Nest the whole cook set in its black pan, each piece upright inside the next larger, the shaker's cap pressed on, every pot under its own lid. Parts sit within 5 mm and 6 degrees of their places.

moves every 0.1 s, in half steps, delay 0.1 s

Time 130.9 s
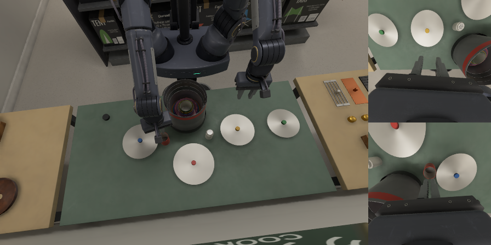C566 R469676314500600500405500469006e465566374 L556652341500600500400500499033e548548405

R500508502
hold
hold
R498524502
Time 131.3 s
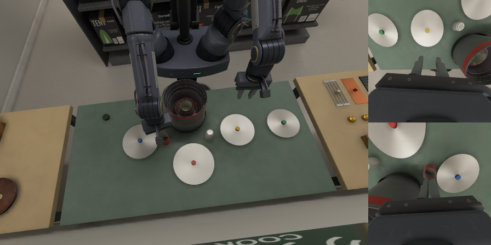C566 R469678314500600500405500469006e466567373 L556652341500600500400500499033e548548405

R496552502
R496566502
R498562500
R500550502
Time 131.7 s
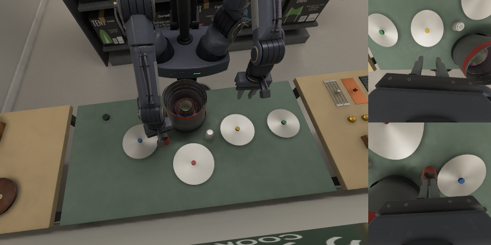C566 R468691314500600500405500469006e467574366 L556652341500600500400500499033e548548405

R500534502
R500518502
hold
hold
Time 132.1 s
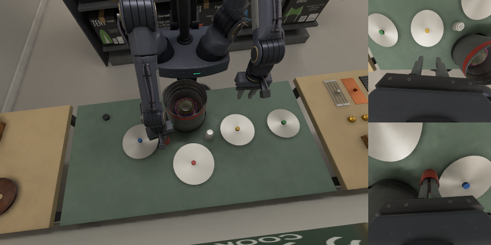C566 R468696314500600500405500469006e467577364 L556652341500600500400500499033e548548405

hold
R500498502500500498514
hold
R498498502500500500500
hold
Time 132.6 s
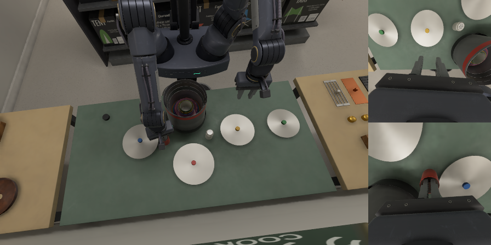C566 R468696314501600500405501469006e466577364 L556652341500600500400500499033e548548405

hold
hold
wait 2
R500478502
R500452502
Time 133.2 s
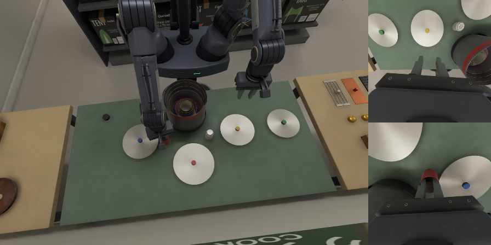C566 R468695314500600500405500469017e466576365 L556652341500600500400500499033e548548405

R500426502
R500410502e497456542
R502400504
R504398506
